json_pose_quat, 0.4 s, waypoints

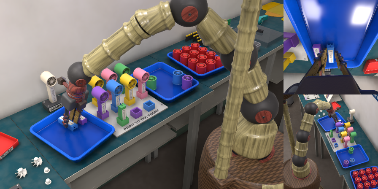R 443 574 838, 35 15 -93, -39 92 0, 30. Base. Camera -565 781 1660, 72 -38 -58, -47 -88 -1
{"arm": {"position": [0.443, 0.574, 0.838], "rotation": [0.188, -0.197, 0.962, 0.038], "gripper": 0.030}, "base": [0.000, 0.000, 0.000]}

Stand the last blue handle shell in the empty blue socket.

{"arm": {"position": [0.443, 0.574, 0.834], "rotation": [0.188, -0.196, 0.962, 0.038]}}
